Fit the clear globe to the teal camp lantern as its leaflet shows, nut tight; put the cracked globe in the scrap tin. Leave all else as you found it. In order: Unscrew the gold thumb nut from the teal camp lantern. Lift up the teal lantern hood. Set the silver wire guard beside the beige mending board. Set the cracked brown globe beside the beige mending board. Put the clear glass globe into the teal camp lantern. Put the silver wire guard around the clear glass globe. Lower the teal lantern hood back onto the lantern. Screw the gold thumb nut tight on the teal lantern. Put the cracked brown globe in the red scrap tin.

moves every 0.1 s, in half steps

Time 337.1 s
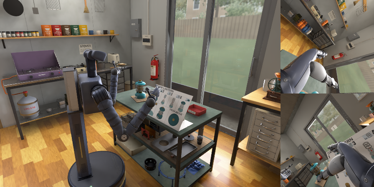C520 R524619599463504593588471537096t515488623i521606624m504606625r487607622l472604602e470682520 L455602731571497570567474431096t515512623i521394624m504394625r487393622l472396602e425676670

hold
R500496500 L500496500
R500486500e500486500 L500486500e500486500
R500474500e498472500 L500474500e498474498
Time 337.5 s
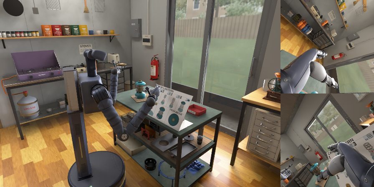C520 R524617599463504593588471537096t515488623i521606624m504606625r487607622l472604602e470681520 L455599731571497570567474431096t515512623i521394624m504394625r487393622l472396602e426675671

R500462500e500462500 L498462500e498462500
R500452500e504458500 L498452500e506454504
R500448500e506456500 L500448500e510450506
R500452500e504456498 L500452500e506454504
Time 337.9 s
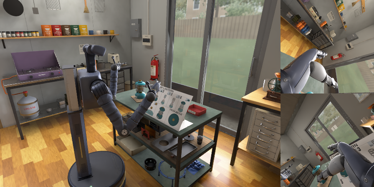C520 R524607599463504593588471537096t515488623i521606624m504606625r487607622l472604602e471671520 L455589731571497570567474431096t515512623i521394624m504394625r487393622l472396602e427665671

R500458500e500458498 L500458500e500458500
R498460500e498460500 L500460500e498460498
R498460500e498460500 L500460500e498460498
R500460500e498460500 L500460500e498460498
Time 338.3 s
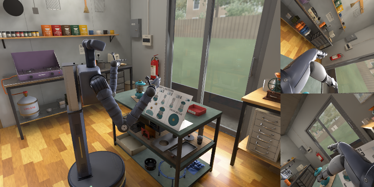C520 R524597599463504593588471537096t515488623i521606624m504606625r487607622l472604602e471662520 L455580731571497570567474431096t515512623i521394624m504394625r487393622l472396602e427656672

R500458500e500458500 L500458498e500458500
R500460498e498460500 L500460498e498460500
R500458498e500460500 L500458500e500458500
R500460500e500460500 L500458500e500460500
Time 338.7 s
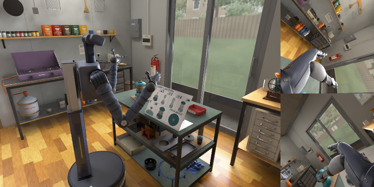C520 R524588599463504593588471537096t515488623i521606624m504606625r487607622l472604602e471653520 L455570731571497570567474431096t515512623i521394624m504394625r487393622l472396602e427647672

R500462500e500460500 L500460500e498460498
R500466500e494462500 L500466500e492466496
R500474500e492468500 L498476500e488474492
Re494484500 Le492488494
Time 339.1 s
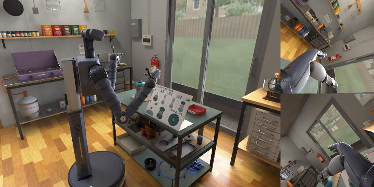C520 R524582599463504593588471537096t515488623i521606624m504606625r487607622l472604602e470645520 L455564731571497570567474431096t515512623i521394624m504394625r487393622l472396602e425639671

L500498500
hold
hold
hold
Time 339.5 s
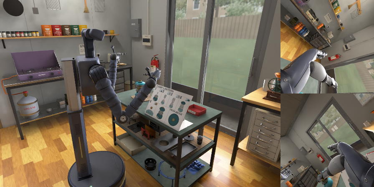C520 R524582599463504593588471537096t515488623i521606624m504606625r487607622l472604602e470644520 L455564731571497570567474431096t515512623i521394624m504394625r487393622l472396602e425639670

hold
B500500503
B500500508
B500500516
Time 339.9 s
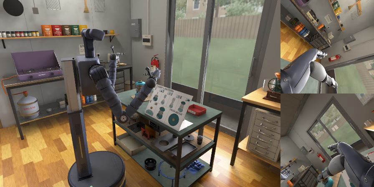C520 R524582601461504592588471538096t515488623i521606624m504606625r487607622l472604602e470644521 L453564732570497571568474432096t515512623i521394624m504394625r487393622l472396602e424639671

B500500523
R498498502 L496500502 B500500530
B500500536
B500500542
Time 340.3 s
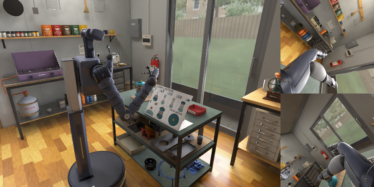C520 R521582614452504588583471547096t515488623i521606624m504606625r487607622l472604602e475644527 L437564736563497578575474439096t515512623i521394624m504394625r487393622l472396602e416639673

R500500502 B500500548
B500500554
B500500559
L498498500 B500500564
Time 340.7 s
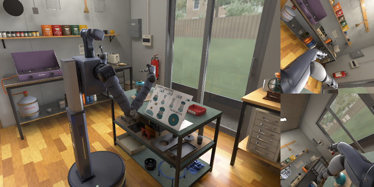C520 R513582635438504579574471560096t515488623i521606624m504606625r487607622l472604602e482644541 L409564741549497587584474452096t515512623i521394624m504394625r487393622l472396602e400639675

L498498500 B500500568
R498498500 L498500500 B500500572
L498500500 B500500575
B500500578
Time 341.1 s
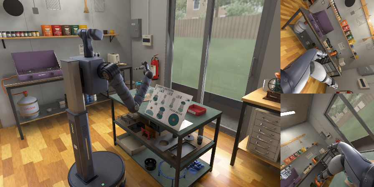C520 R497582659422504563559471575096t515488623i521606624m504606625r487607622l472604602e488644561 L372564740528497596593474472096t515512623i521394624m504394625r487393622l472396602e379639673

R498500500 B500500580
B500500582
R500500500 B500500583
B500500583
